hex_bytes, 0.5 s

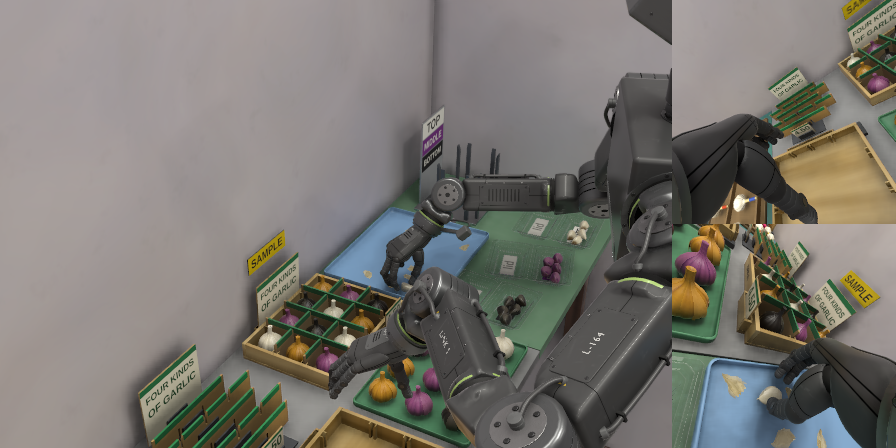R 111 1008 1440, -4 100 -2, -92 -5 -39, 24, tips 13 22 104, 20 58 105, 5 60 104, -8 34 55, -18 33 50. L 29 835 933, 0 100 0, 98 0 -22, 81, tips 13 10 103, 18 -89 104, 3 -90 105, -11 -90 102, -24 -88 86. Base. Camera 1033, -1 52 86, 100 3 0

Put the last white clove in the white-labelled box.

7FC7FD84A800800800FFF80282E80B80078D80C8007AD80F80080081A7FC7FE814800800800800800800000800800800800800800800800800800800800800800800800800800
